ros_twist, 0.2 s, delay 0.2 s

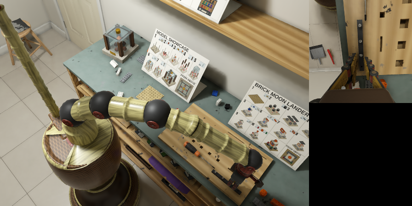R 477 -657 76, -1 1 -100, 99 15 -1, 19. Base. Camera -65 -753 1298, 35 47 -81, 79 -61 -1

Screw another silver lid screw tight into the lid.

twist: {linear: {x: 0.000, y: -0.003, z: -0.001}, angular: {x: 0.00, y: 0.00, z: 0.00}}
gripper: {position: 0.019}
cmd_vel: {linear: {x: 0.000, y: 0.000}, angular: {z: 0.00}}
